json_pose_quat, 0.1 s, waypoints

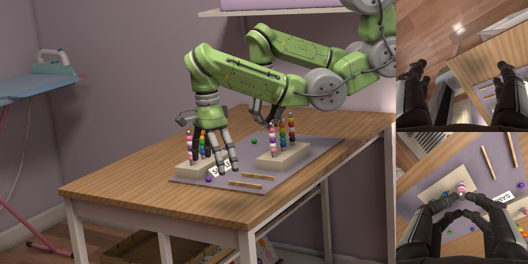R 448 48 148, 0 0 -100, 56 83 0, 11, tips 18 -14 146, 18 13 146, -18 7 144, -18 -7 144. L 408 435 157, 0 -1 -100, 84 -54 0, 126, tips 18 74 147, 18 -74 147, -18 -74 147, -18 74 147. Base. Camera -432 1773 676, 53 -80 -27, -85 -52 -11
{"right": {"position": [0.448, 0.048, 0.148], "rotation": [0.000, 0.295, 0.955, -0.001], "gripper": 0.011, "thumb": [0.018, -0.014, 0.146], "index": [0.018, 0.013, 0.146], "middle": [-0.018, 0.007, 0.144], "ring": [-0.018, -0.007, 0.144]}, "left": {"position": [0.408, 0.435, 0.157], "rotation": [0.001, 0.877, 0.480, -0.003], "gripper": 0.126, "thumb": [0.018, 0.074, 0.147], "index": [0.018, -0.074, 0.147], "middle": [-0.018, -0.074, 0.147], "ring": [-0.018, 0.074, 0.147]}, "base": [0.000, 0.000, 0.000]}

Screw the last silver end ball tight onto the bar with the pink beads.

{"right": {"position": [0.437, 0.040, 0.147], "rotation": [0.000, 0.610, 0.792, -0.003], "gripper": 0.000, "thumb": [0.018, -0.007, 0.144], "index": [0.018, 0.006, 0.143], "middle": [-0.018, 0.007, 0.143], "ring": [-0.018, -0.007, 0.143]}, "left": {"position": [0.409, 0.435, 0.157], "rotation": [0.002, 0.878, 0.478, 0.001]}}
